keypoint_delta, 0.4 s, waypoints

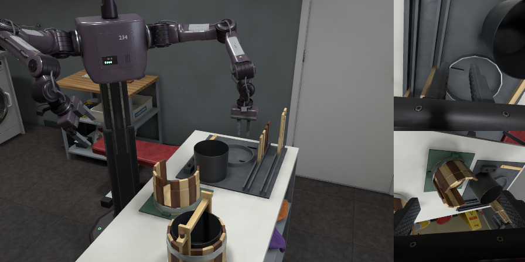R -380 561 1129, 43 82 37, -2 -40 92, 110. L 197 731 1428, 0 100 0, -97 0 25, 27. Base. Camera 1778, -1 45 89, 100 1 0

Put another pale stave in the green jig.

R501500500 L596529591502499505499499494 B500500500
